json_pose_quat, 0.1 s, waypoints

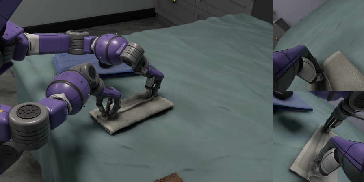R 543 225 26, 0 -1 -100, 61 79 -1, 1, tips 15 34 124, 21 50 126, 3 49 126, -13 47 122. L 676 400 27, 0 0 -100, -61 -79 1, 2, tips 14 -32 125, 21 -48 125, 4 -50 124, -13 -47 122. Camera 875 -737 767, -19 82 -54, 97 26 5
{"right": {"position": [0.543, 0.225, 0.026], "rotation": [0.000, -0.324, -0.946, 0.005], "gripper": 0.001, "thumb": [0.015, 0.034, 0.124], "index": [0.021, 0.050, 0.126], "middle": [0.003, 0.049, 0.126], "ring": [-0.013, 0.047, 0.122]}, "left": {"position": [0.676, 0.400, 0.027], "rotation": [0.003, 0.946, -0.323, -0.002], "gripper": 0.002, "thumb": [0.014, -0.032, 0.125], "index": [0.021, -0.048, 0.125], "middle": [0.004, -0.050, 0.124], "ring": [-0.013, -0.047, 0.122]}}

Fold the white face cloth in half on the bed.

{"right": {"position": [0.539, 0.218, 0.026], "gripper": 0.030, "thumb": [0.015, 0.023, 0.124], "index": [0.020, 0.071, 0.125], "middle": [0.004, 0.068, 0.125], "ring": [-0.013, 0.067, 0.122]}, "left": {"position": [0.681, 0.407, 0.027], "rotation": [0.002, 0.947, -0.323, -0.001], "gripper": 0.028, "thumb": [0.015, -0.023, 0.124], "index": [0.021, -0.068, 0.126], "middle": [0.004, -0.067, 0.125], "ring": [-0.013, -0.066, 0.122]}}
